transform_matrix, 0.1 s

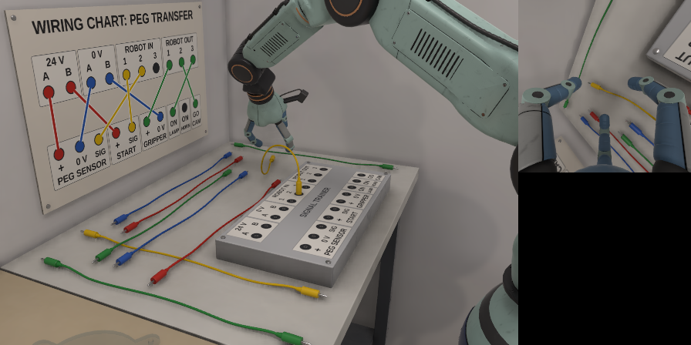R 500 -482 90, -6 -57 -82, 12 81 -57, 77, tips 0 -46 147, 40 23 146, -40 23 147. Base. Camera 139 612 436, 33 -87 -36, -94 -35 -1
matrix: -0.991 0.119 -0.057 0.500 0.130 0.814 -0.567 -0.482 -0.021 -0.569 -0.822 0.090; gripper: 0.077; thumb: 0.000 -0.046 0.147; index: 0.040 0.023 0.146; middle: -0.040 0.023 0.147
base: 0.000 0.000 0.000

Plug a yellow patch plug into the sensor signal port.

matrix: -0.996 0.077 -0.053 0.499 0.093 0.815 -0.572 -0.485 -0.001 -0.574 -0.819 0.083
